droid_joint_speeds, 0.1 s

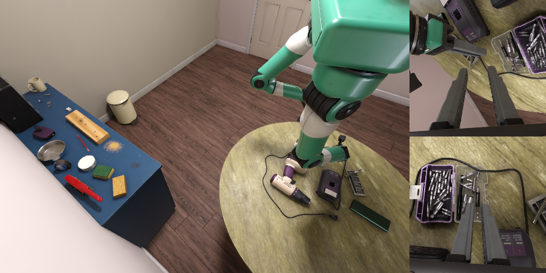R joints -37 7 67 -151 45 -50, 277 114 124, 20 58 -79, 95 -32 0, 11. L joints 0 -41 129 17 -51 44, 200 142 228, 59 -24 -77, -57 56 -60, 30. Torso joints 475. Base. Camera -174 -642 1017, -21 59 -78, 95 32 -2

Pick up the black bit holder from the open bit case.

[0.00, 0.00, 0.01, -0.01, 0.01, 0.01, 0.87, 0.00, 0.00, 0.05, -0.01, -0.04, 0.02, 0.62, -0.090, 0.000, 0.000, 0.00]
